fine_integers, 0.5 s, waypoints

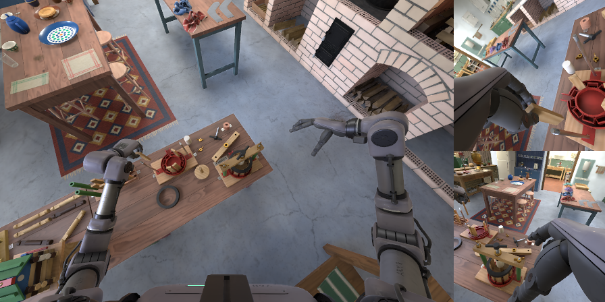R 462 -292 459, -25 42 -87, 86 52 0, 96, tips 15 -12 123, 26 105 124, 5 106 125, -16 106 122, -40 102 103. L 477 439 279, 4 16 -99, -98 19 -1, 6, tips 15 -36 124, 21 -58 125, 5 -56 125, -12 -42 56, -28 -39 51. Base. Head 0 69. Camera 216 0 981, 36 0 -93, 0 -100 0
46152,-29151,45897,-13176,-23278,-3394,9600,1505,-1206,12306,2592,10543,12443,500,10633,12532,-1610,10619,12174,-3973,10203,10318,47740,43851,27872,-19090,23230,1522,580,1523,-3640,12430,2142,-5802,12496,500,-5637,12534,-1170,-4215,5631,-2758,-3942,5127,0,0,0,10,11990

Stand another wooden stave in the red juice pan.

46087,-29139,45851,-13174,-23268,-3404,9600,1499,-1201,12307,2592,10539,12445,500,10631,12533,-1610,10615,12175,-3972,10200,10320,44170,37311,20646,-15715,25473,1174,0,1735,-5611,11659,2033,-4932,12169,500,-4685,12067,-1146,-4137,5683,-2725,-3911,5201,9,11,0,15,11989
